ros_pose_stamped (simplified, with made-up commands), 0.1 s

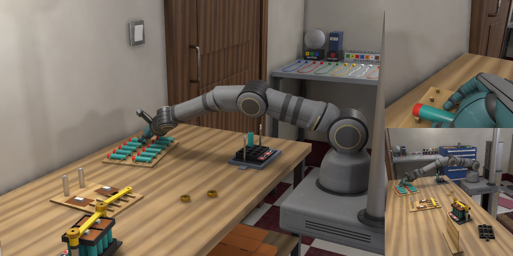R 769 -15 20, 70 16 -69, 22 -97 0, 12, tips 13 22 105, 13 57 105, 6 36 63. Base. Camera -227 1263 573, 50 -81 -30, -86 -52 -3
pose: {position: {x: 0.7686, y: -0.0154, z: 0.0204}, orientation: {x: -0.915, y: -0.103, z: -0.389, w: 0.043}}
gripper: {position: 0.0118}
thumb: {thumb_x: 0.0131, thumb_y: 0.0222, thumb_z: 0.1048}
index: {index_x: 0.0127, index_y: 0.0571, index_z: 0.1054}
middle: {middle_x: 0.0057, middle_y: 0.0361, middle_z: 0.0626}
base: {forward: 0.0000, left: 0.0000, turn_left: 0.000}

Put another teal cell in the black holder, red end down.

pose: {position: {x: 0.7684, y: -0.0149, z: 0.0211}, orientation: {x: -0.914, y: -0.104, z: -0.389, w: 0.044}}
gripper: {position: 0.0086}
thumb: {thumb_x: 0.0132, thumb_y: 0.0262, thumb_z: 0.1048}
index: {index_x: 0.0127, index_y: 0.0541, index_z: 0.1054}
middle: {middle_x: 0.0057, middle_y: 0.0362, middle_z: 0.0628}
